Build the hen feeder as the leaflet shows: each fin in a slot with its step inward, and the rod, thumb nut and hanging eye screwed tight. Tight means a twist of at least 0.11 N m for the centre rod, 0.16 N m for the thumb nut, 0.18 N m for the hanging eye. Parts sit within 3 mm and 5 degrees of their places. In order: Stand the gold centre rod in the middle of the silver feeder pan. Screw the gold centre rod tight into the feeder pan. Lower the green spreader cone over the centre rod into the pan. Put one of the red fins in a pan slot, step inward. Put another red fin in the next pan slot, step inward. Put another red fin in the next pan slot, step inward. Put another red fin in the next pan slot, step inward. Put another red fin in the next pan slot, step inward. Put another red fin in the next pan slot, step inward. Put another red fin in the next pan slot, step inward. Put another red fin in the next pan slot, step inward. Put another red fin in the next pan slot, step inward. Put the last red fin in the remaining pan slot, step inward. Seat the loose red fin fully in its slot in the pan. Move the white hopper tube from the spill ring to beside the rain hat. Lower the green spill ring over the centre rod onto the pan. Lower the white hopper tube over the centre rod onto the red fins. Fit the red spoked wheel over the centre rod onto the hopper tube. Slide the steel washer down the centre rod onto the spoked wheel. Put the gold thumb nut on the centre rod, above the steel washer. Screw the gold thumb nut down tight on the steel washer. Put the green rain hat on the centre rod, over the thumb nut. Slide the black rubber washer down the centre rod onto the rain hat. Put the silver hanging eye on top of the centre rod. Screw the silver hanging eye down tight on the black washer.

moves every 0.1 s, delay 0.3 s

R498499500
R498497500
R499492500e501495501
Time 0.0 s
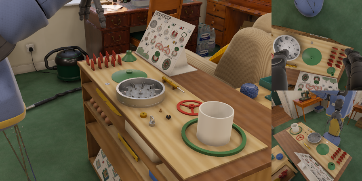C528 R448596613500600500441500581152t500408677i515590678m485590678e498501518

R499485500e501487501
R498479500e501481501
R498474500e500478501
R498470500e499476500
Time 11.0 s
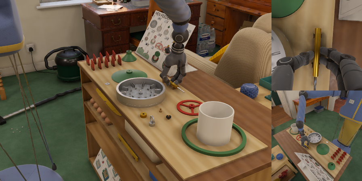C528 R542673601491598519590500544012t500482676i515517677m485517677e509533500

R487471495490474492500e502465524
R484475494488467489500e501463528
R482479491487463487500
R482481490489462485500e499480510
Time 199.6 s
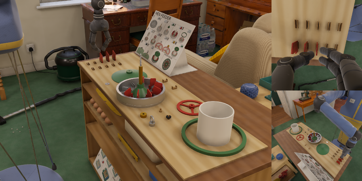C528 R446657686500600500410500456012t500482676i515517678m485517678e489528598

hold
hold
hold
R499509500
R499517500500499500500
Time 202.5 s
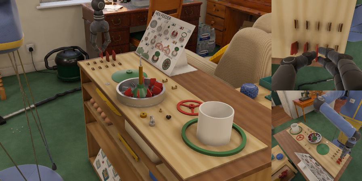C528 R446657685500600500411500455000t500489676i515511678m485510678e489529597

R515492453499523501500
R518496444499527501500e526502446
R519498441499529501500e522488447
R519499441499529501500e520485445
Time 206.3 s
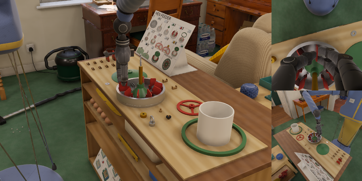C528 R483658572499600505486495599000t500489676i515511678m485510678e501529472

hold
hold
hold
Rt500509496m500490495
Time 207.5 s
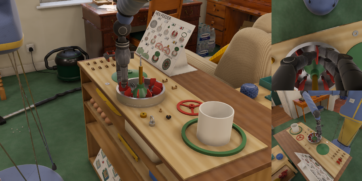C528 R483659572499600505486495599000t500489676i515511678m485510678e501531472

R499499500
hold
hold
R499504500502499500500
R500508500503499500500
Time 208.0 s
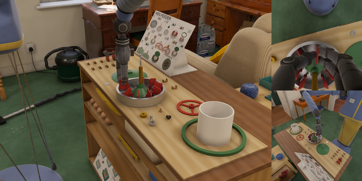C528 R483657572499600505486495599000t500489676i515511678m485510678e501530471

R499511499503500500500
R499511499
R498512500i500491496
R498511501
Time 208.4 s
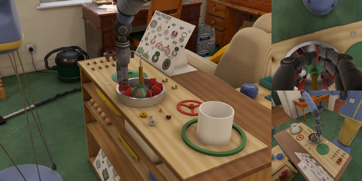C528 R483660572499600507485493599000t500489676i515511678m485510678e500532469

R499506501
hold
hold
R499499500
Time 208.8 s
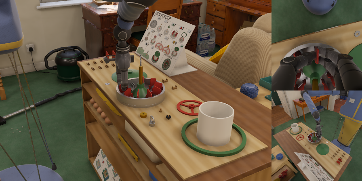C528 R483664572499600508486492599000t500489676i515511677m485510677e499535469

hold
R499499501
hold
hold
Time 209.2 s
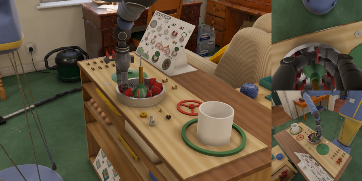C528 R483664572499600508486492599000t500489676i515511677m485510677e499535468

R499499500
hold
hold
hold
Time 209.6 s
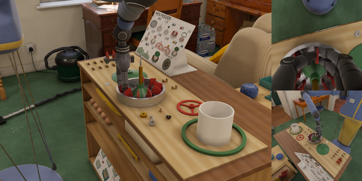C528 R483664572499600508486492599000t500489676i515511677m485510677e499535468

R499500501t500507497i500494497m500494497
R499501501t500502499i500498499m500498499
Rt500499500i500501500m500501500
R499499501t500498500i500502500m500502500
R499490501t500497500i500503500m500503500
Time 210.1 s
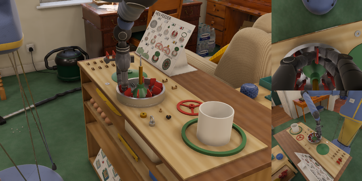C528 R483664572499600508486492599000t500489676i515511677m485510678e499535468

R499479501t500496500i500504500m500503500
R498473505500498500500i500503500m500503500
R496472512499494500500t500497500m500503500
R492478526499488500500e511486526
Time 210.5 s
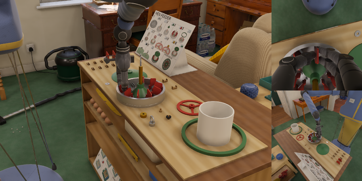C528 R483664572499600508486492599003t500487676i515513677m485512678e499535468

R490484540499483499500
R486492552498477499500t500499501i500501501
R485496560498473499500e518498571
R483499564499471500500e516498573
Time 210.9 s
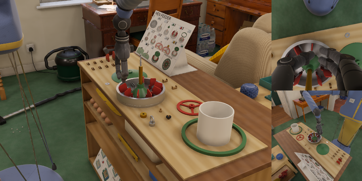C528 R482653578498600508477492597011t500483676i515516677m485516678e501529473

R483499564499470499500e511497575
R483499563499471499500
R483498564500471499500
R483499563500471499500
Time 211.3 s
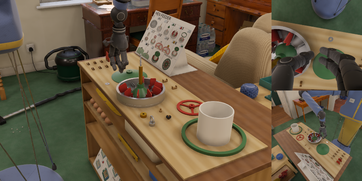C528 R477651598497600505448494585013t500482677i515517678m485516678e509527502

R483500563500471498500e493495572
R483500563500471498500
R483499564500471498500
R482499563500471499500e483496565
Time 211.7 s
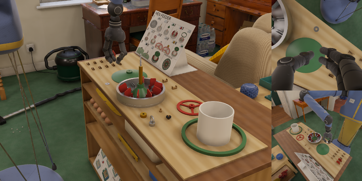C528 R470651628496600502414495551013t500482677i515517678m485516678e510527534

R483499563501471498500e479493564
R483500563501471498500e477495561
R483500563501472498500e474497559
R485503557501474498500e473498554
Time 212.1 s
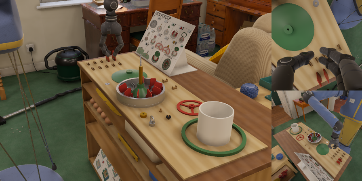C528 R465652652497600500401497515013t500482677i515517678m485516678e504524565

R487506548501478498500e476501544
R491509532501485499500e484504529
R494512516501493500500
R498508506
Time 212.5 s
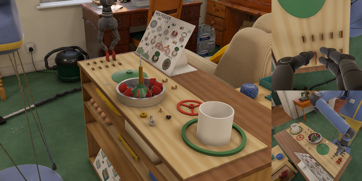C528 R458653681499600499405499470013t500482677i515517678m485516678e493522590

R499504500501499499500
hold
hold
hold
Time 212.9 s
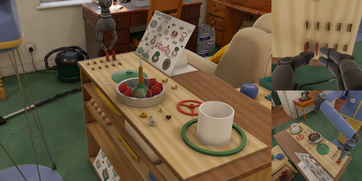C528 R455657691499600499410499456013t500482677i515517678m485516678e488524600

hold
hold
R500499500
hold
hold
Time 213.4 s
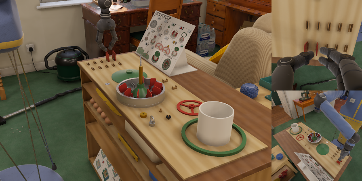C528 R456657690500600500410500456013t500482677i515517678m485516678e488523599

hold
R498508500
R498518500
R498521500
R499517501
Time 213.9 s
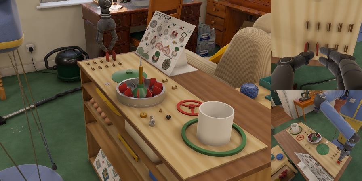C528 R456657690500600500410500456013t500482677i515517678m485516678e488523599

R499509501
R499503500
hold
hold
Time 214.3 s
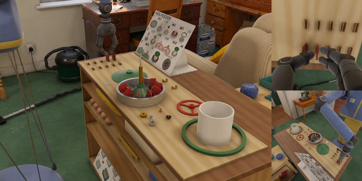C528 R456665690500600500410500456013t500482677i515517678m485516678e487529600

Rt500505500i500495500m500497501
Rt500506500i500494500m500496501
Rt500506499i500494499m500495500
Rt500506500i500494500m500494500
Rt500502500i500494500m500494500
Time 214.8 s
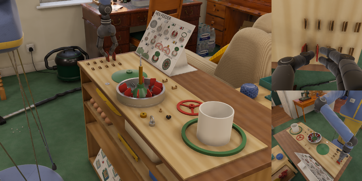C528 R456666690500600500410500456009t500484677i515515679m485515678e487530600

Rt500502499i500498499m500498499
Rt500507496i500496497m500496497
Rt500512494i500493496m500493496
Rt500512494i500491496m500492496
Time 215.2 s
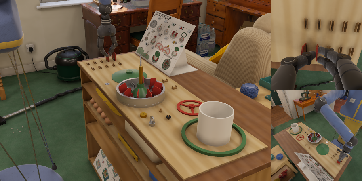C528 R456666690500600500410500456001t500487678i515510679m485511679e487530600

R499497500t500511495
R499488500
R499478500m500492497
R499470500
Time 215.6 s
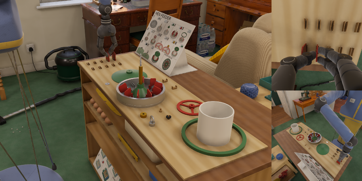C528 R456666690500600500410500456000t500489676i515511678m485511678e487530600

R499466498500502500500
R502470489500508500500
R506479478500516501500
R511488461499526501500e521501463
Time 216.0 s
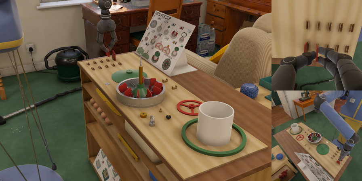C528 R456656690500600500410500456000t500489676i515510678m485511678e488525599

R514493448499535501500e527505451
R516496441500541502500
R517498439500542502500
R518499439499542502500e522511436
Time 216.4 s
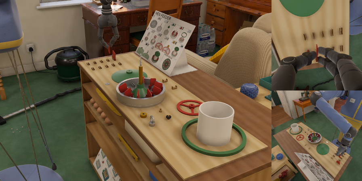C528 R459649678500600500401500484000t500489676i515510678m485511678e494521588

R517499438499543501500e519505436
R517499439499544501500e515490438
R516499438500543501500
R517497440500543501500e509499431
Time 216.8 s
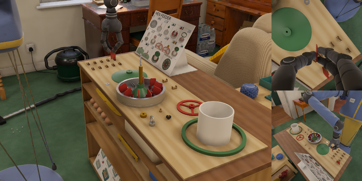C528 R467648652498600502410498543000t500489676i515510678m485511678e505525562

R516501438500543502500e506507429
R518499439500543501500e502506427
R517499439500542501500e498506427
R516500439500543501500e494505428
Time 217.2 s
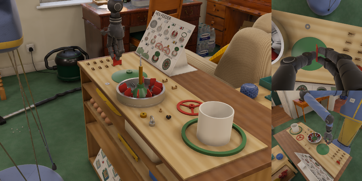C528 R474648626499600504454496589000t500489676i515510678m485511678e510523533

R516499441500542500500
R514501449500536500500
R510505461500528500500
R506510477500517500500
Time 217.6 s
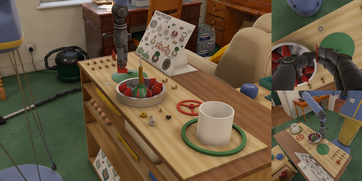C528 R481648600500600505514495599000t500489676i515510678m485511678e509525503

R502512490500508500500e496506489
R499508498e499502496
Re500502499
R499499500
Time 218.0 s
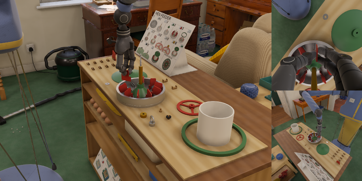C528 R485652585502600506548494588000t500489676i515510678m485511678e505529483

hold
R499499500
R498503501499499499500
R497508501498499499500
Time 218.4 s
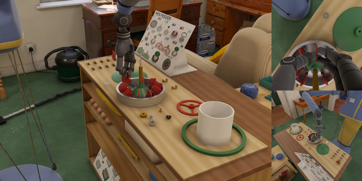C528 R485653585502600505549494587000t500489676i515510678m485511678e505529483

R497511501498499500500
R498511501
R498511500
R498511500
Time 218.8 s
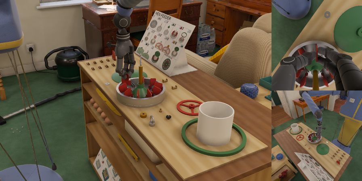C528 R485656585503600504548495588000t500489676i515510678m485511678e505530484

R498511501
R499510501
hold
Rt500510496i500490496
